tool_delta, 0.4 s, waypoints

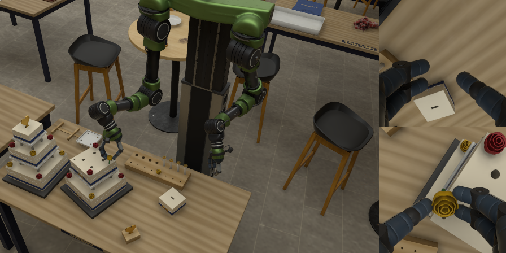R -286 1290 1219, -9 93 -34, -99 -8 7, 21, tips 0 -19 145, 12 19 147, -12 19 147. L 222 1343 1216, 0 100 1, 31 1 -95, 30, tips 0 24 145, 12 -23 146, -12 -23 147. Base. Camera 2293, 5 66 75, 100 -7 0

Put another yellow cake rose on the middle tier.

R504600495501478570485t500508498i500493498m500492498 L500500500500500500501t500500500i500500500m500500500
